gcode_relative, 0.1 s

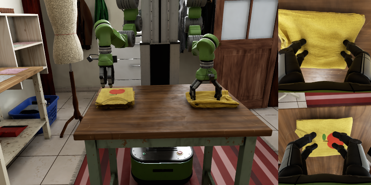R 433 -291 876, 0 0 -100, -100 0 0, 42, tips 18 -29 146, 18 29 147, -18 29 147, -18 -29 146. L 466 181 803, 0 2 -100, 1 -100 -2, 99, tips 18 57 147, 18 -58 147, -18 -58 147, -18 57 147. Base. Camera 1450 -105 1182, -94 -3 -33, -2 100 -3

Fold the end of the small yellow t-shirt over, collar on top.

T1 G91 G1 X0.0 Y0.0 Z0.0 A0.0 B0.0 C0.0 S41.9
T2 G91 G1 X-1.2 Y-3.9 Z0.1 A-0.4 B-0.1 C1.0 S100.1
